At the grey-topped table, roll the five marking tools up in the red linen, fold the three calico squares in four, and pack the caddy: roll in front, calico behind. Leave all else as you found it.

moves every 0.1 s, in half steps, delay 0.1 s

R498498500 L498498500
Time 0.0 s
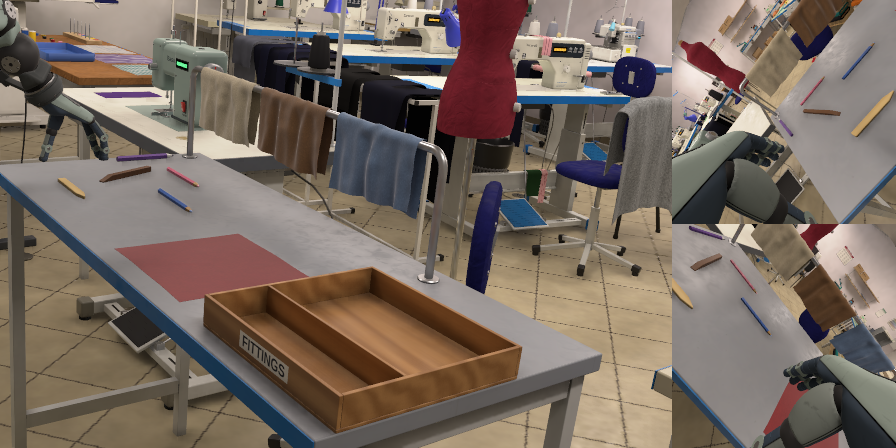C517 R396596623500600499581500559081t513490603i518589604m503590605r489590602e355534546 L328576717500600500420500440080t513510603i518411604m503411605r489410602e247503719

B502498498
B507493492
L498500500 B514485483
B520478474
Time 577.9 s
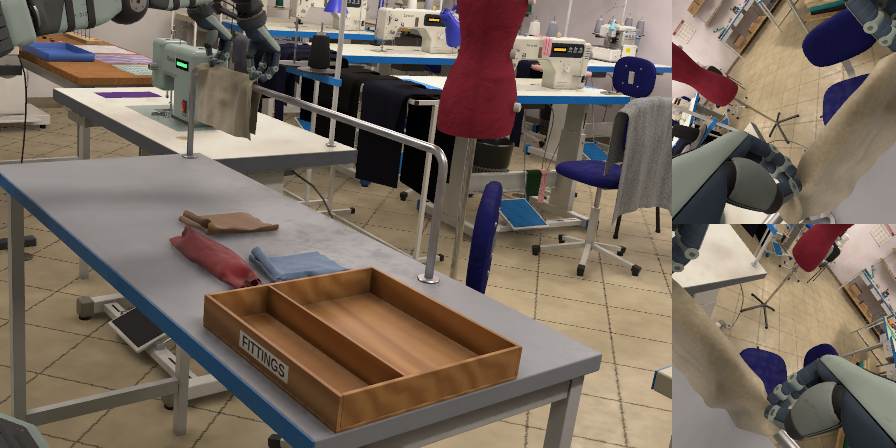C517 R465571738485598489578519559000t513532603i518543606m504544605r489544602e405530671 L437568776489599492419486443000t513466603i518453604m504453605r490457602e358520733

hold
R491494491504500498500t501507498i499494498 L490496495502500498500t501495498i500503499m500502499
R485490489505500494500t501508497i499493497 L486494495504500496500t501494498
R477482484505500490500t501509497 L483488492505500494500i499504499
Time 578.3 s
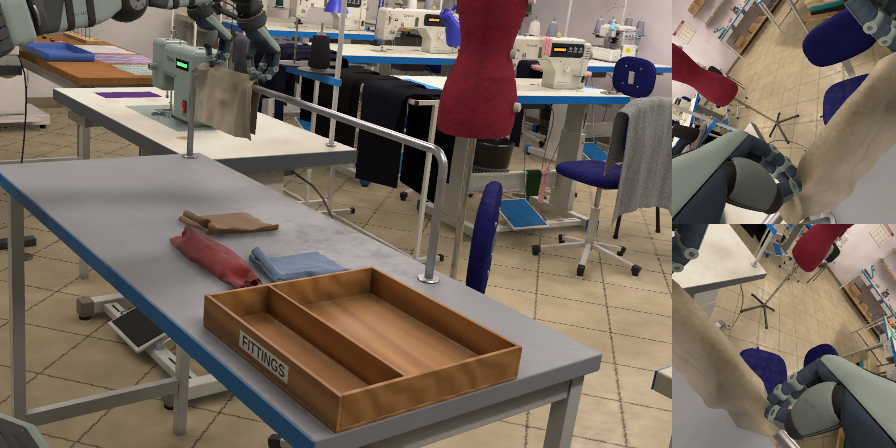C517 R465571738485598490579518559000t513532603i518543606m504544605r489543602e403520669 L437568776489599493419487443000t513465603i518454604m504453605r490457602e356516734

R474482481507500491500m500498499 L479484488505500492500
R470478479509498487500e487432467 L479478484507500489500
R468476477510498485500 L478476482509500487500r500501499
R468474475510500485500 L476472480511500485500t501494498
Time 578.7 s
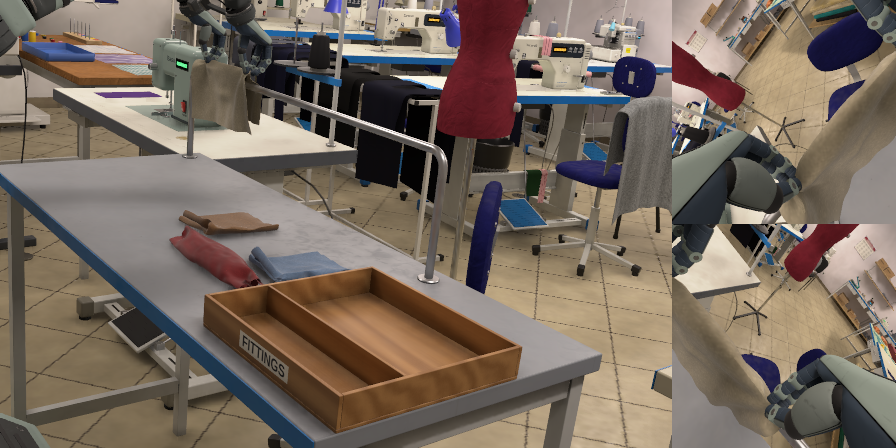C517 R460566735494600496579507561000t513532603i518543605m504544605r489543602e399502662 L433565774496600497418495442000t513465603i517454604m504453605r490457602e347506740

R468472477511500485500 L474468479511500485500
R470472477511500485500 L472468479511502485500e454472524
R472470477510500485500 L474468479510502485500
R474470479510500485500 L474468481510500485500
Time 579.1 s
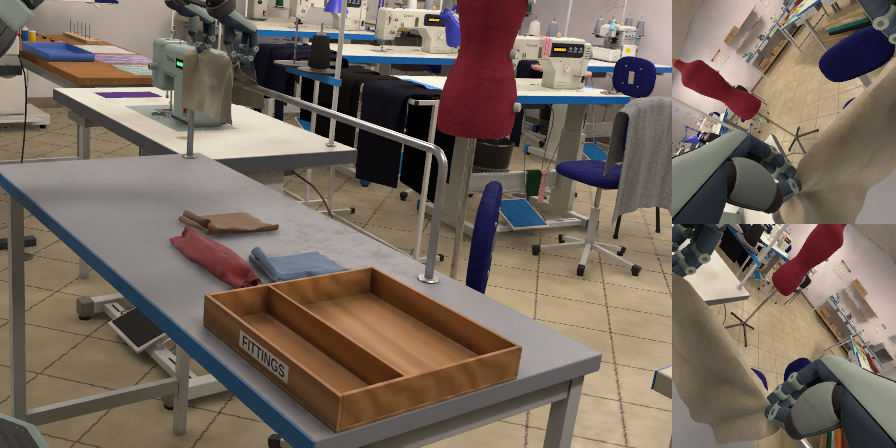C517 R454560730506600505579493560000t513532603i518543605m504544605r489543602e393491653 L428558770507600506418510443000t513465603i517454605m504453605r490458601e335498745

R474470481511500487500 L474466481509500487500m500503499
R476468480511500487500 L476466482509500487500
R476466480510500485500 L476466482509500487500
R474470479511500485500 L474470481509500487500
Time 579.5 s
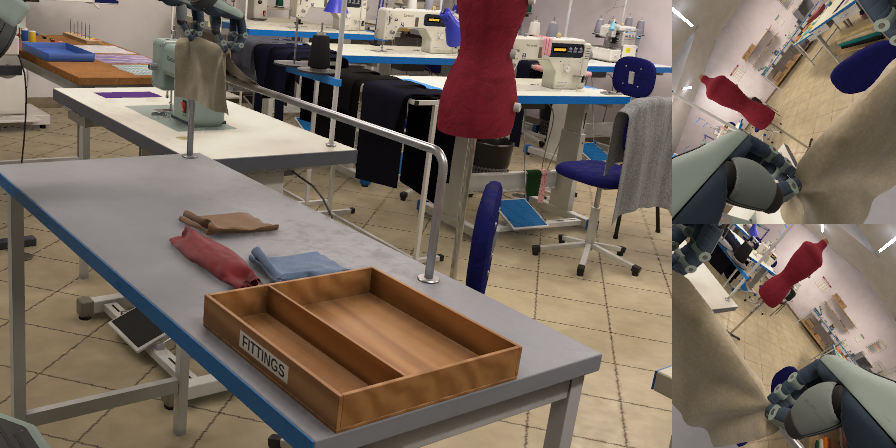C517 R450554727516598513578479559000t513532603i518543605m504544605r489543602e388483647 L423552767518598513420522444000t513465603i517454605m503453605r490458601e327493746

R474476479511500485500 L472476481509500487500
R474492477509500487500 L470492481509500489500
R474508477507500491500 L472506479507500491500
R478522480505500492500 L476522482505500492500r500499500
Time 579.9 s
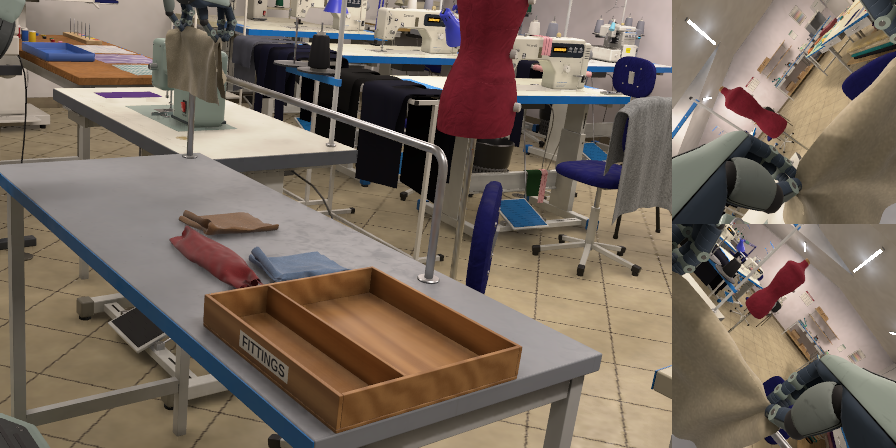C517 R444550723526594520575467557000t513532603i518543605m504544604r489543602e383479643 L418548763527594519423533446000t513465603i517454605m503454605r490458601e320490747

R481532484503500494500 L481532486
R487540489502500496500 L485540490502500498500
R491542491 L489540493
R495542493 L492542495
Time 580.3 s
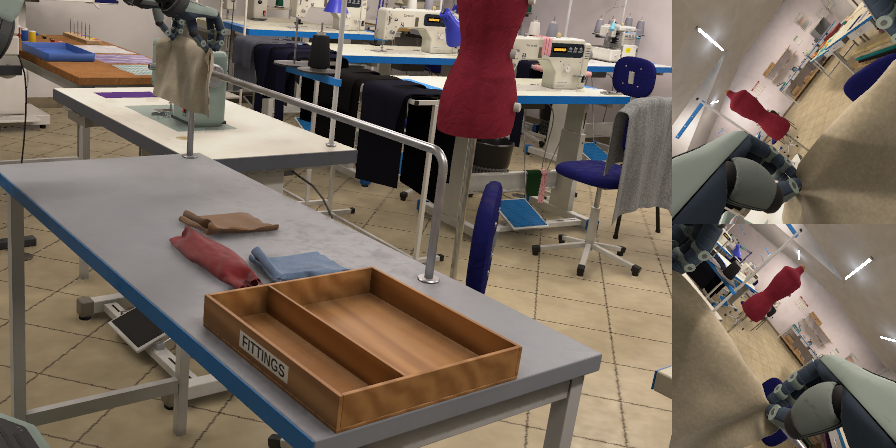C517 R441557720530593522574463556000t513532603i518543605m504544604r489543602e383480645 L414555761530593522424537447000t513465603i517454605m503454604r490458601e320492749

R498540496 L496540496
R500542496 L498540498
R500542496500500502500 L498540498e517524514
R500540498 L498542498
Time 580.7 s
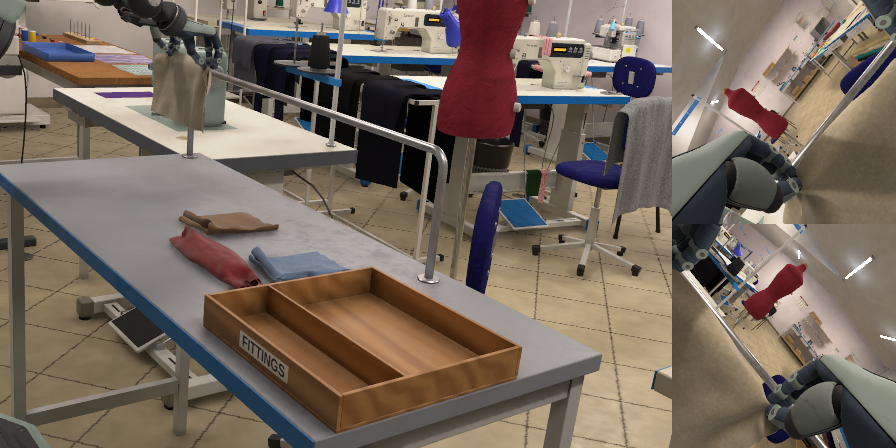C517 R441567719530593522574463556000t513532603i518543605m504544604r489543602e385483649 L414564760530593522424537447000t514465603i517454605m503454604r490457601e323495751

R500540500 L500540500498500502500
R500542498498500500500 L500540500
R500540498 L498540498
R500540498500500502500 L498540498
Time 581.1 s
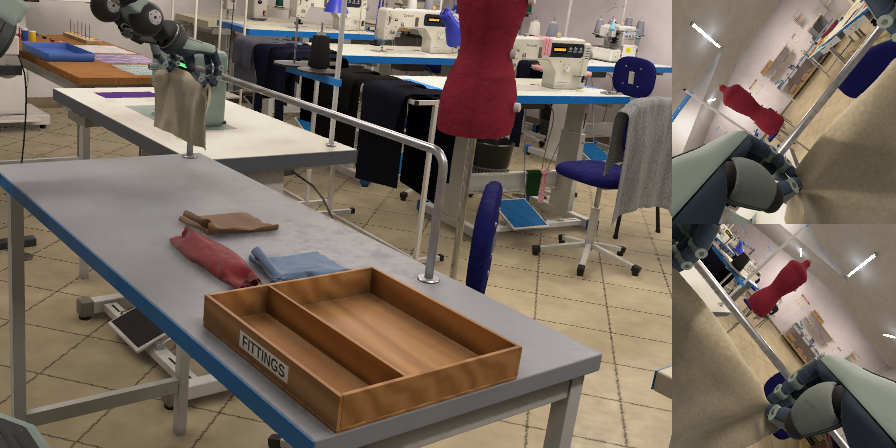C517 R441576720529593521574464557000t513532603i518543605m504544604r489543602e388488653 L414574761529594521423535447000t514465603i517454605m503454604r490457601e326500752

R500540498 L500540498
R500542498 L500540498
R500540498 L500538498500500502500t500494498i500504499
R500534498500500500500 L498534500
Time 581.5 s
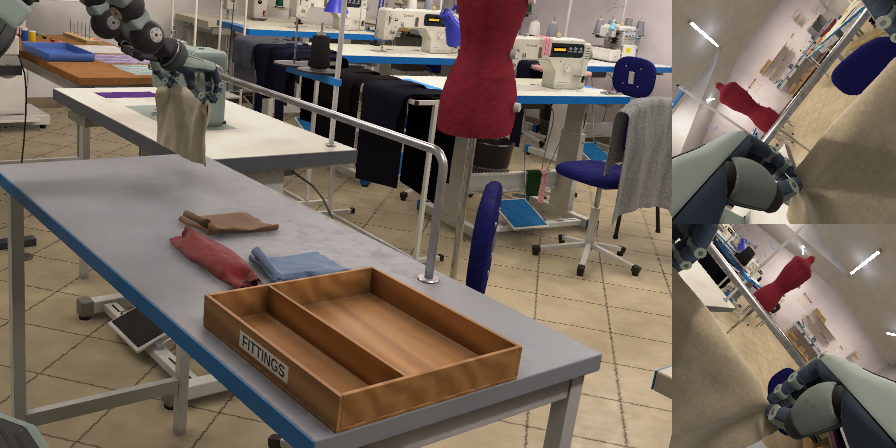C517 R441585720528594522574465557000t513532603i518543605m504544604r489543602e392493658 L414583761528594521423535447000t514465603i517454605m503455604r490457601e330504753

R500528498 L498528498
R500520498 L498520498t500494498i500505498
R500514498 L498514498498500500500t500494498
L498508498m500501500
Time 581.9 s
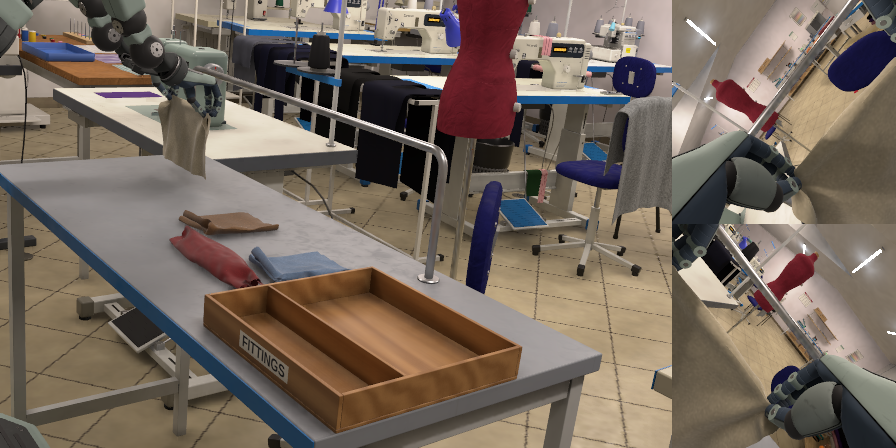C517 R441591720528594521574465557000t513532603i518543605m504544604r489543602e393496660 L414589761528594520423534446000t514464603i517454605m503455604r490457601e332507754

R498500498
Lt500494498
hold
hold
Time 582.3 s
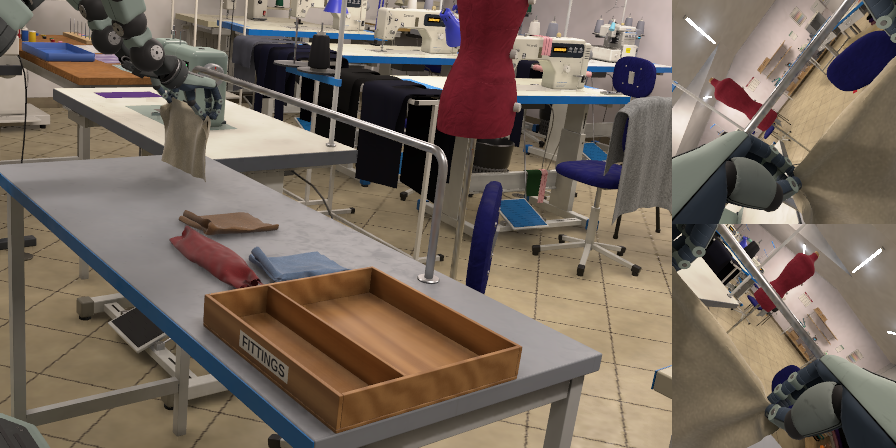C517 R441591720528594521574465557000t513532603i518543605m504544604r489543602e393496660 L414589761528594520423534446000t514464603i517454605m503456604r490457601e332507754

hold
L500496498t500494498
R500498496 L504496500
hold
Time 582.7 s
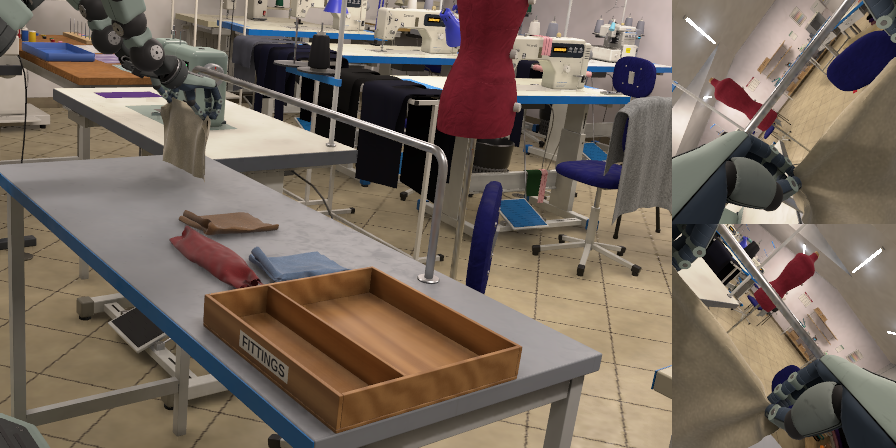C517 R441591720528594521574465557000t513532603i518543605m504544604r489543602e393496660 L414589761528594520423534446000t514464603i517454605m503456604r490457601e332507754

hold
Li500506498
hold
hold
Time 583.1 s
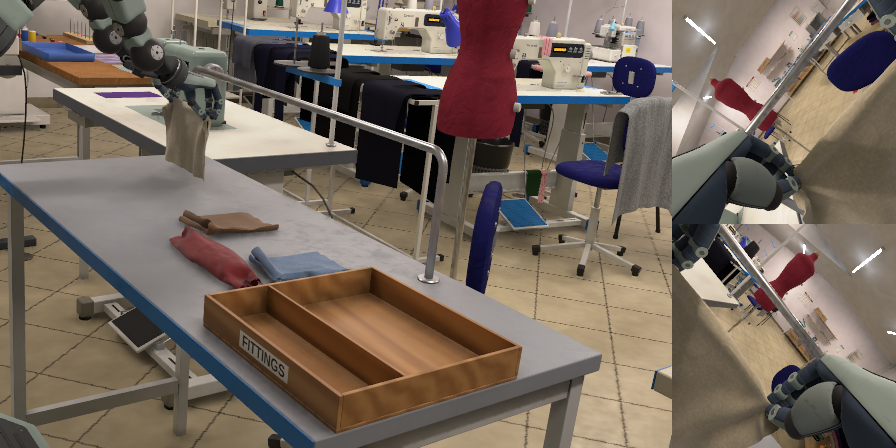C517 R442591720528594521574465557000t513532603i518543605m504544604r489543602e393496660 L415589761528594520423534446000t514464603i518453605m503456604r490457601e332507754

Lm500501500
Lt500494498
hold
hold
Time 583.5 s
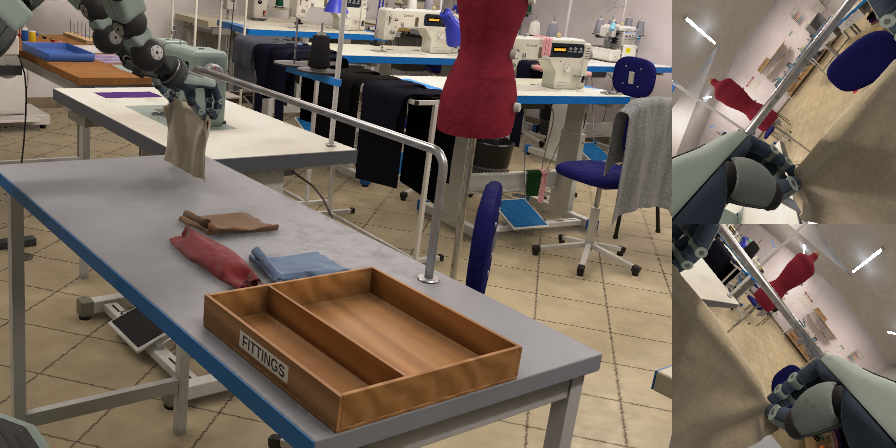C517 R442591720528594521574465557000t513532603i518543605m504544604r489543602e393496660 L415589761528594520423534446000t514464603i518454605m503457604r490457601e332507754

Lt500493497
hold
hold
hold
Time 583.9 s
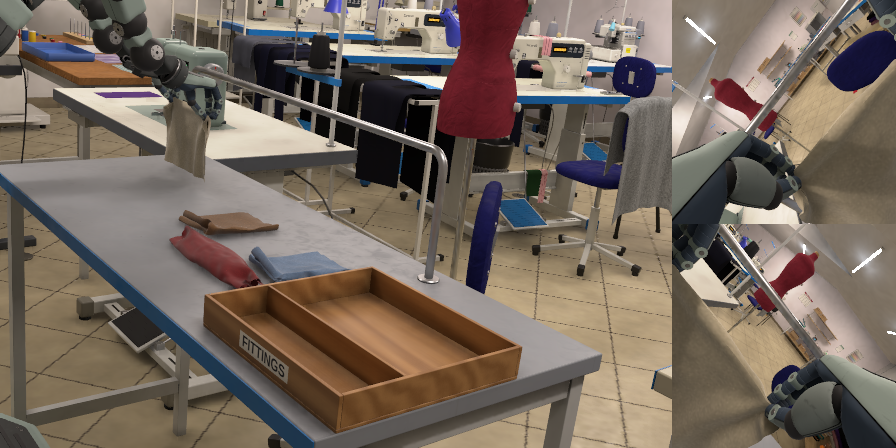C517 R441591720528594521574465557000t513532603i518543605m504544604r489543602e393496660 L415589761528594520423534446000t514463603i518453605m503457604r490457601e332507754

hold
hold
hold
hold
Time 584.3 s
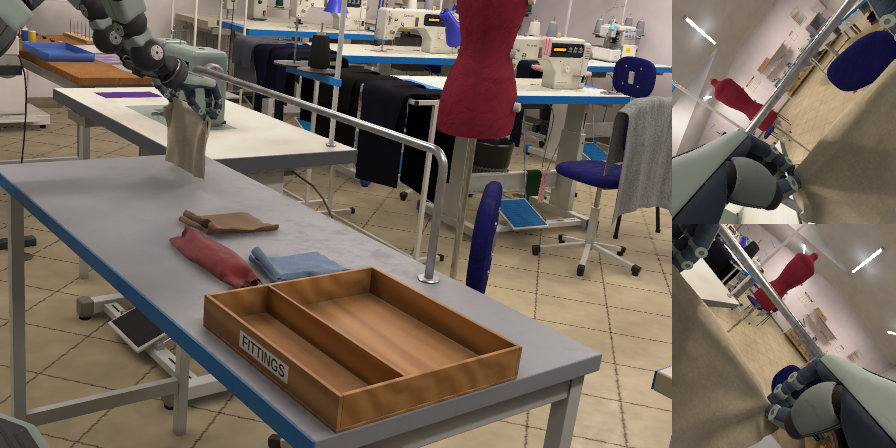C517 R441591720528594521574465557000t513532603i518543605m504544604r489543602e393496660 L415589761528594520423534446000t514463603i518453605m503457604r490457601e332507754

R498500498
R498506498498500502500 L498506496
R500514500 L498514496
R498522500 L496522496
R494528497500502500500 L493528491500498500500
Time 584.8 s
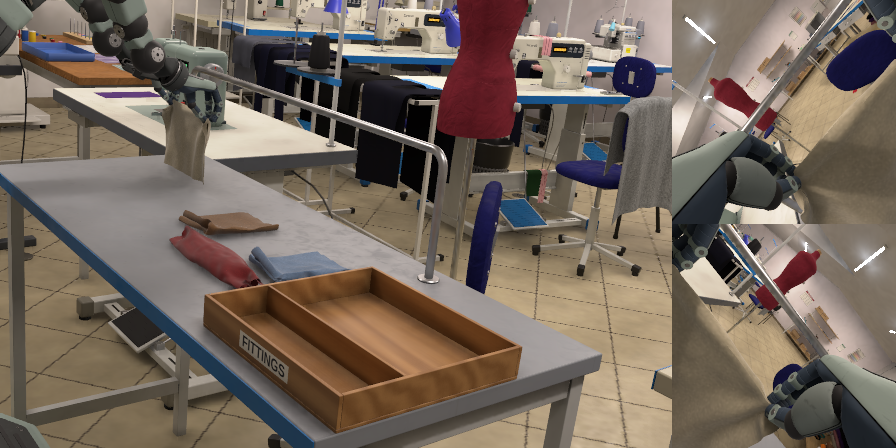C517 R441594720527594520575466557000t513532603i518543605m504544604r489543602e394498661 L415592761528594520423534446000t514463603i518453605m503457604r490457601e333509755

R487526493 L487528487
R479524486e516516504 L481522484e505518507
R478520482e524516496 L476518482
R478520480e518514500 L476518480
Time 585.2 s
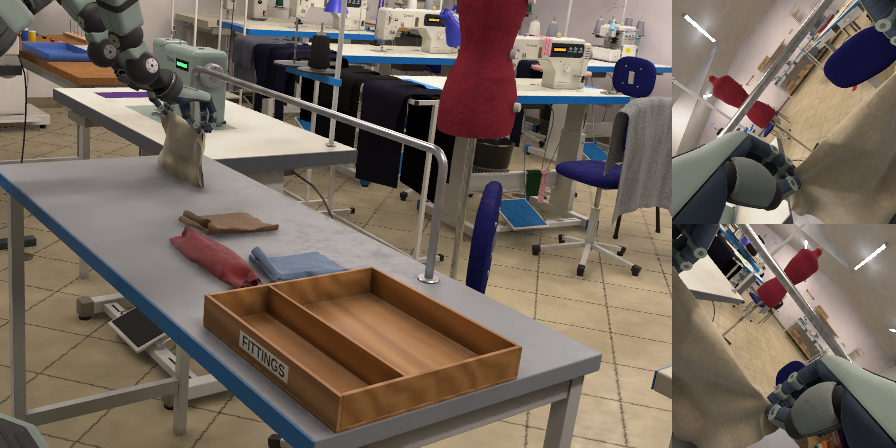C517 R438600718527594520575466557000t513532603i518543605m504544604r489543602e397501662 L411598758528594520423534446000t513463603i518453605m503457604r490457601e335511755

R478522482 L476522480
R477524484 L478522482
R477522484498500502500 L477522484500500502500
R479522484498500504500 L479522484498500504500
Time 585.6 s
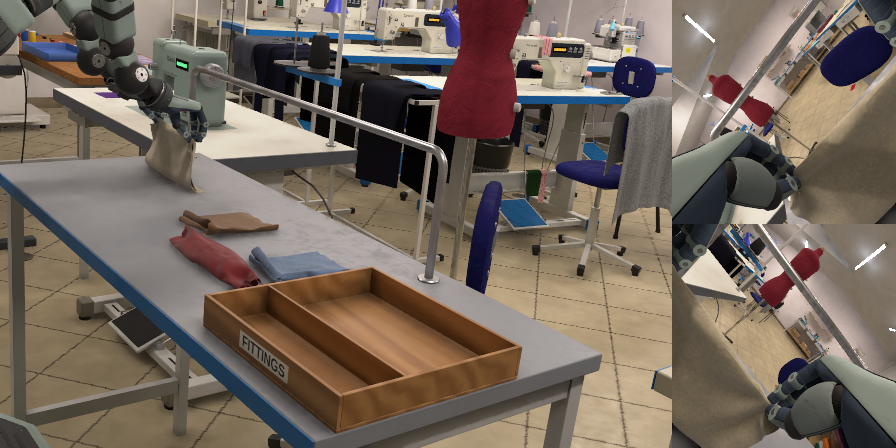C517 R433605714526594520575467557000t513532603i518543605m504544604r489543602e397504664 L407603755527594520423534446000t513463603i518453605m503457604r490457601e336514755

R479524484498500504500 L479524484
R479526484498500504500e516520502 L479524484498500502500
R479524484e524524496 L479524484498500504500
R482524482498500502500e520524500 L481524484498500504500
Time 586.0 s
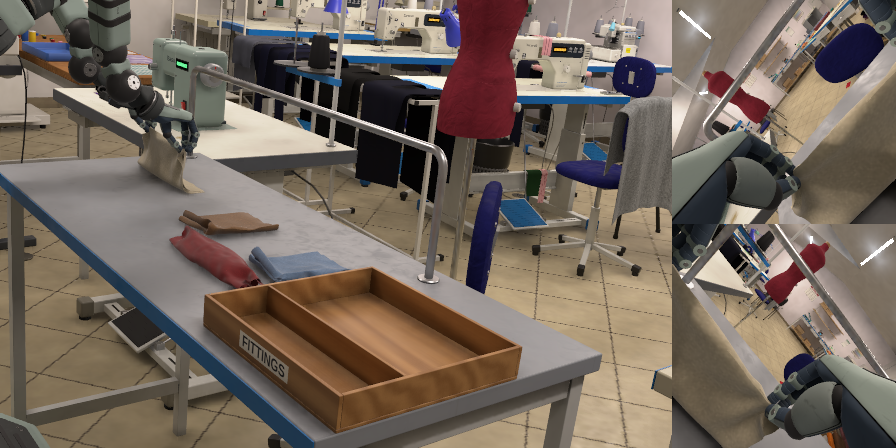C517 R429610711524595518576470558000t513532603i518543605m504544604r489543602e400507665 L402608752525595518422531445000t513463603i518453605m503457604r490457601e338516756

R481524484498500502500e509520507 L482524482
R481524486498500504500 L479524484498500504500
R479526484498500504500 L477524484
R479524484498502504500 L479522484498500504500
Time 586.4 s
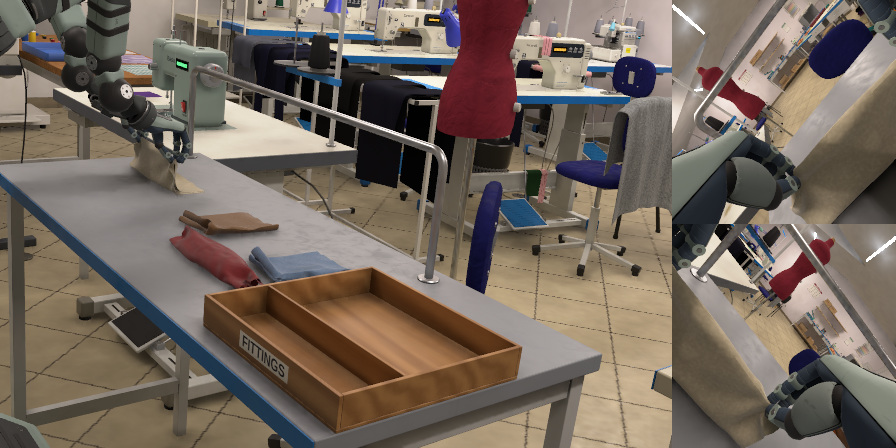C517 R425616708522596516577473558000t513532603i518543605m504544604r489543602e401511667 L398614749523596516422528444000t513463603i518453605m503457604r490457601e340519756

R479524484496502504500 L479524484497500506500
R479524484495500506500 L479522484495500506500
R479522484495500506500 L479522484495500506500
R479524484495500506500 L480524482495500506500
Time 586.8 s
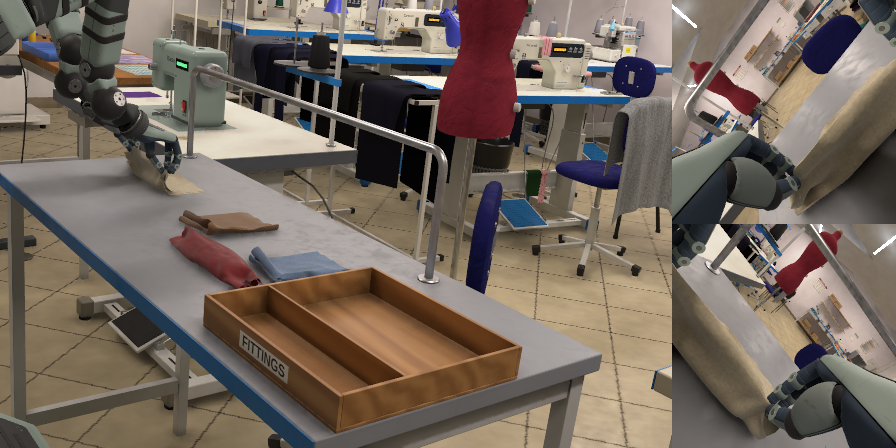C517 R421621705518597513578478558000t513532603i518543605m504544604r489543602e401515669 L394619746519597513421523444000t513463603i518453605m503457604r490457601e341522756

R479524484495500506500 L480522482497500506500
R481522484495500506500e517518496 L481522484497500506500
R483520486495500506500e523520490 L483520486495500506500
R485520489497500506500e523522490 L485518487495500506500
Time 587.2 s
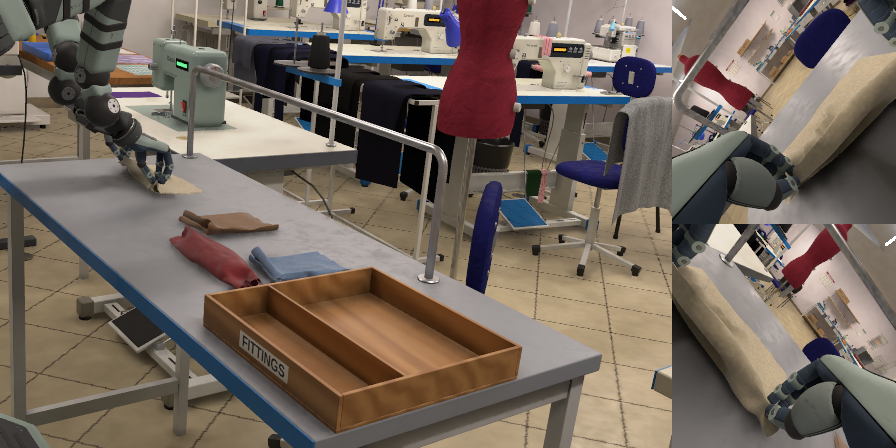C517 R417626702514599510579483559000t513532603i518543605m504544604r489543602e403519668 L390624743515598511420518443000t513463603i518453605m503457604r490457601e343526755

R487516491498500504500e515518495 L487516489497500506500
R489514491498500504500 L489514491498500504500
R493512493 L493510493498500502500
R496506496498500502500 L494506495498500502500
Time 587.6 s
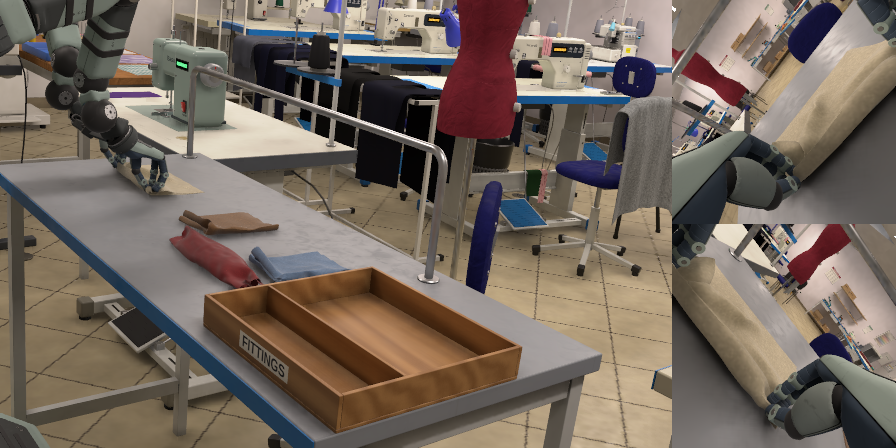C517 R415630701511599508579486559000t513532603i518543605m504544604r489543602e405522668 L388627741512599509419515443000t513463603i518453605m503457604r490457601e343528755

R496502498
hold
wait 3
R498500496 Lr500499500
R498500496500500502500t501505499i499496499m499500500r500501500 L498498496500500502500t500498499i499504498m500499500r500498501
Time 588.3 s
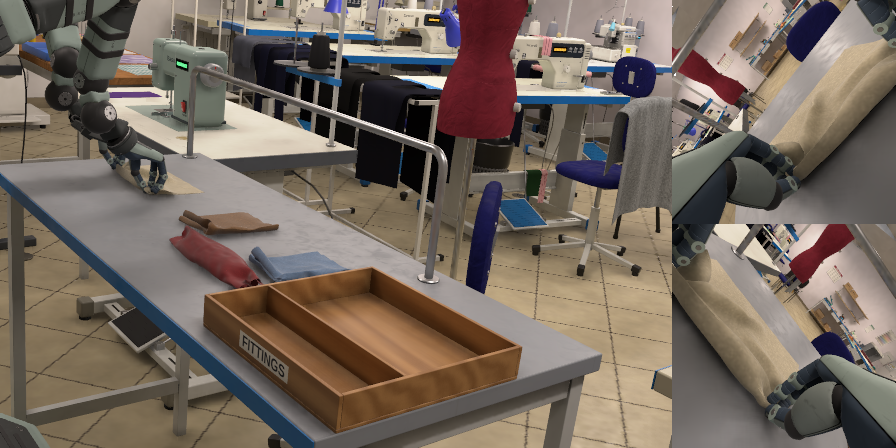C517 R414630700511599508579487560000t513532603i518543605m504544604r489543602e405522668 L388628741511599508419514443000t513463603i518453605m503457604r490457601e343528755

R496498496498500504500t500500501i500503500m500503501r500505500 L496498496498500504500t500504501i499500500m500495501r500495501
R496498496498500504500t500498501i500505500m500504501r500506501 L496496496498500504500t499507502i500498500r500494501
R494496497498500504500t500493501i500512500m500508501r500508501 L496496496497500506500t500511502i500495500m500491501r500492500
R494496495497500506500t500498501i500504500m500502501r500502500 L497494494495500506500t500507501i500497500m500495501r500497500
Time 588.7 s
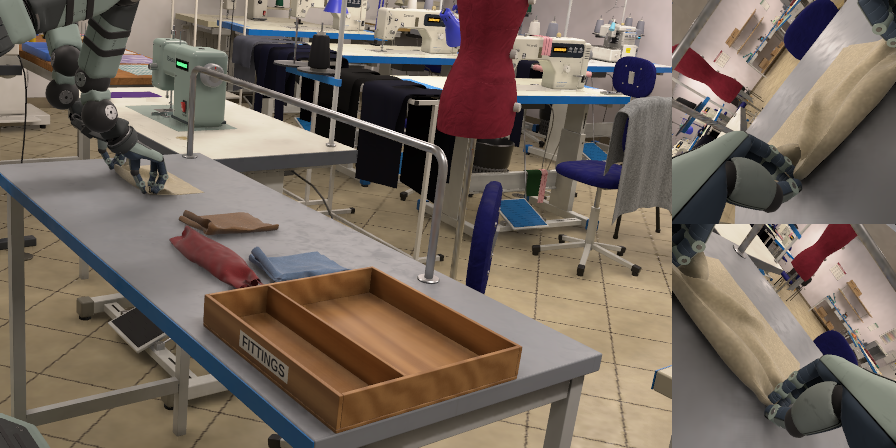C517 R414630700508600506580490560005t513530604i518548606m504548605r489549602e406520667 L387628740508599506419510443004t512469604i518451605m503452605r490451602e343526755

R495494493495500508500t500496500i500504500m500504500r500503500 L495492493495500508500t500506500i500495500m500495500r500495500
R493490493493500507500t500499500m500501500r500501500 L493490493493500509500t500502500i500499500m500499500r500498500
R490484495493500507500t500496500i500504500m500505500r500505500 L493486493493500509500t500504500i500496500m500496500r500495500
R492480495495498508500t500499500i500501500m500501500r500501500 L494480495495500508500t500502500i500498500m500498500r500498500
